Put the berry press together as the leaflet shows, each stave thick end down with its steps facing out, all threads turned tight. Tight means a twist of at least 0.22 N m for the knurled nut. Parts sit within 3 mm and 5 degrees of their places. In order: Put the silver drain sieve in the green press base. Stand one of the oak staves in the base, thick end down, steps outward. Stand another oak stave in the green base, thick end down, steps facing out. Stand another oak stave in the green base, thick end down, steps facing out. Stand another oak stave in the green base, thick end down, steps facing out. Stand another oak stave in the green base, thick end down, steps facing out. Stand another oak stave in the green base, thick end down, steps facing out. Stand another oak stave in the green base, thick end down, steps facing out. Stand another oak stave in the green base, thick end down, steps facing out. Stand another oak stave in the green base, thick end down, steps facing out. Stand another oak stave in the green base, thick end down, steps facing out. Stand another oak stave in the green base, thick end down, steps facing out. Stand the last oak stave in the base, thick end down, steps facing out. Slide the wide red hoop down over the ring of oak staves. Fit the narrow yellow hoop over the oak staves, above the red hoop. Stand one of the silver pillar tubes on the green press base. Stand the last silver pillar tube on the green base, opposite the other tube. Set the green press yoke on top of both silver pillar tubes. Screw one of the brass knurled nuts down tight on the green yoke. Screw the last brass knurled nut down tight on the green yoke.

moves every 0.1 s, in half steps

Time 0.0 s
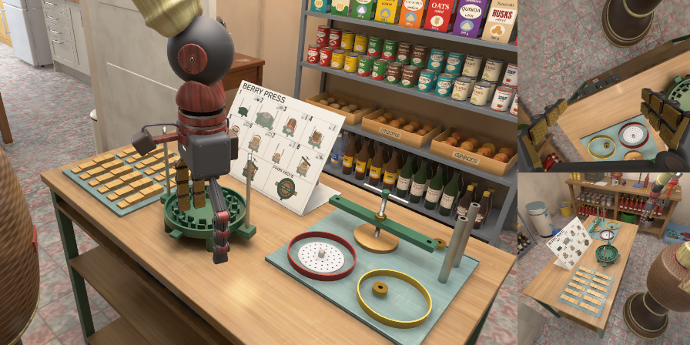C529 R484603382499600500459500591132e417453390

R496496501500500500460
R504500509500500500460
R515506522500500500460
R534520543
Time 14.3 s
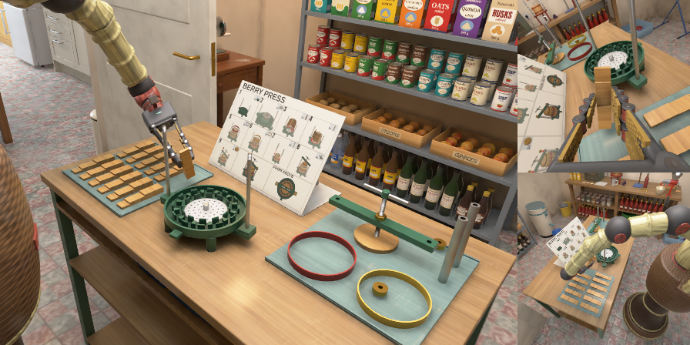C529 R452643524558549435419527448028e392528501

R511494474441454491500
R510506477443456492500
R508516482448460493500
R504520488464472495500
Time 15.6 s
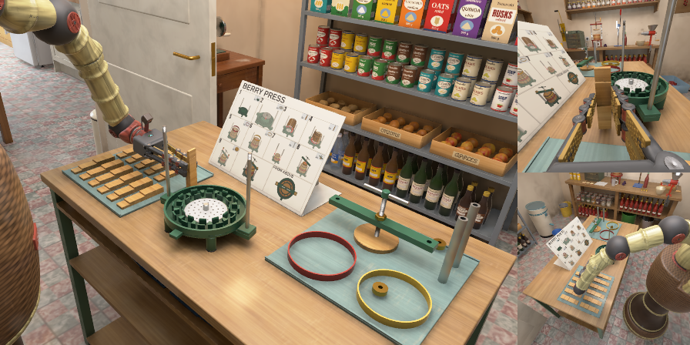C529 R455648520581518444444500417028e385547503

R499506496
R497506497
R497504499
R499502498
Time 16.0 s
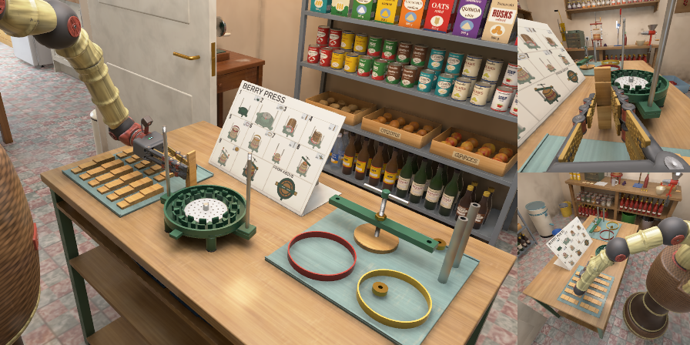C529 R454650520581518444444500417028e385549503

R499502496
R499502496
R499502498
R499496496
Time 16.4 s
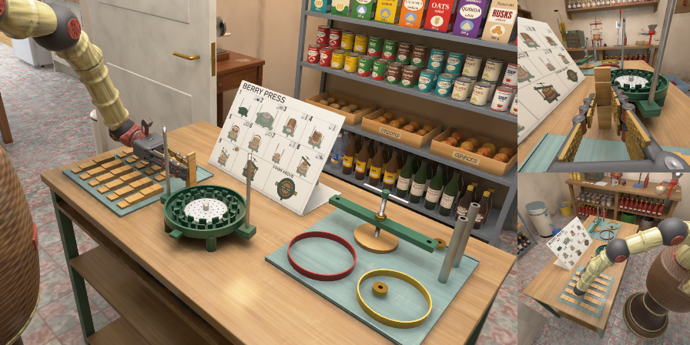C529 R454651520581517444443499418028e385550503

hold
hold
R499496498
hold
hold
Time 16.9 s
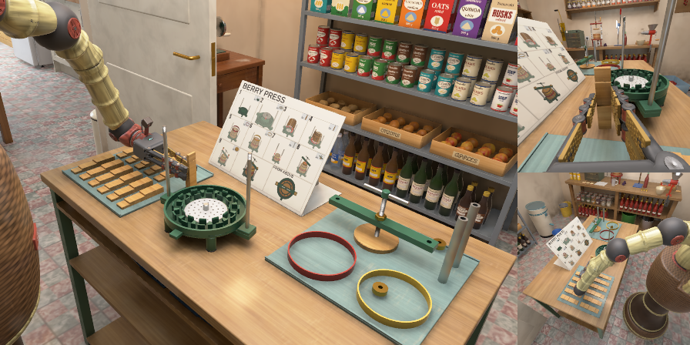C529 R454651520581518444444500417028e385550503

R499496496500500500513
hold
hold
hold
hold
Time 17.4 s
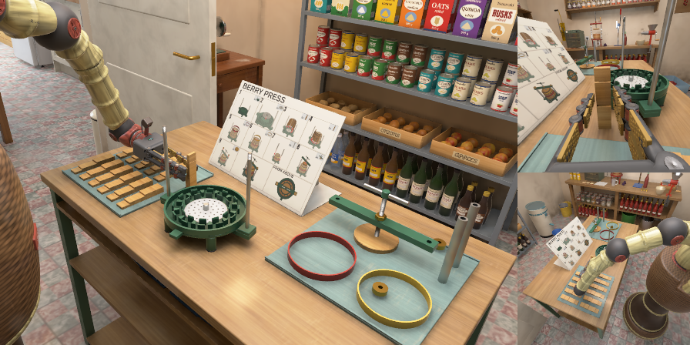C529 R454651520581517444444499417040e385550503

hold
R499496498
R491494504
R478490511502500499500
